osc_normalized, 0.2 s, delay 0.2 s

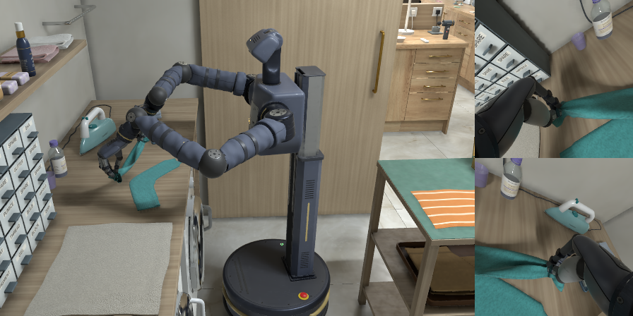R 584 -38 1017, 0 -1 -100, 75 -66 1, 0, tips 15 42 124, 21 50 125, 5 51 125, -12 47 122, -27 49 109. L 675 229 1017, 0 1 -100, -100 -9 0, 0, tips 16 -36 125, 22 -50 126, 8 -50 125, -12 -47 122, -28 -49 110. Base. Camera 468 1675 1774, -15 -88 -45, -99 17 -1

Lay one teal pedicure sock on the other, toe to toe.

[-0.125, 0.036, -0.101, 0.000, 0.000, 0.000, 1.00, 0.000, 0.000, 0.000, 0.000, 0.000, 0.000, 0.000, 0.000, 0.000, 0.000, 0.000, 0.000, 0.000, 0.000, 0.000, -0.117, 0.045, -0.105, 0.000, 0.000, 0.000, 1.00, 0.000, 0.000, 0.000, 0.000, 0.000, 0.000, 0.000, 0.000, 0.000, 0.000, 0.000, 0.000, 0.000, 0.000, 0.000, 0.000, 0.000, 0.000]
